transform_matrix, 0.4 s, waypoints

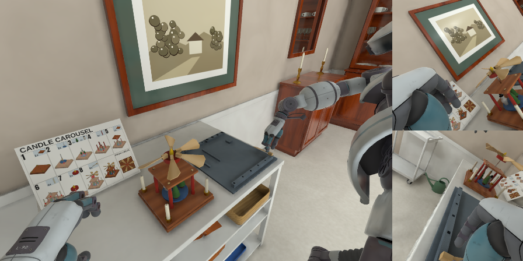R 470 -294 76, 0 7 -100, 27 96 7, 14, tips 21 34 153, 23 82 155, 8 54 93. L 559 600 296, 37 -35 -86, -61 60 -51, 62, tips 22 -17 153, 30 -99 154, 6 -99 154. Camera 224 640 664, 56 -68 -47, -77 -63 -2
right matrix: -0.963 0.269 0.004 0.470 0.268 0.961 0.067 -0.294 0.014 0.065 -0.998 0.076; gripper: 0.014; thumb: 0.021 0.034 0.153; index: 0.023 0.082 0.155; middle: 0.008 0.054 0.093
left matrix: -0.698 -0.611 0.373 0.559 -0.716 0.603 -0.353 0.600 -0.009 -0.513 -0.858 0.296; gripper: 0.062; thumb: 0.022 -0.017 0.153; index: 0.030 -0.099 0.154; middle: 0.006 -0.099 0.154

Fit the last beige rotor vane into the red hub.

right matrix: -0.963 0.269 0.003 0.470 0.268 0.961 0.066 -0.294 0.015 0.065 -0.998 0.056; thumb: 0.022 0.034 0.153; index: 0.023 0.083 0.155; middle: 0.009 0.054 0.092
left matrix: -0.698 -0.611 0.373 0.559 -0.716 0.603 -0.353 0.599 -0.009 -0.513 -0.858 0.296; gripper: 0.063; thumb: 0.022 -0.018 0.153; index: 0.030 -0.100 0.155; middle: 0.006 -0.100 0.154
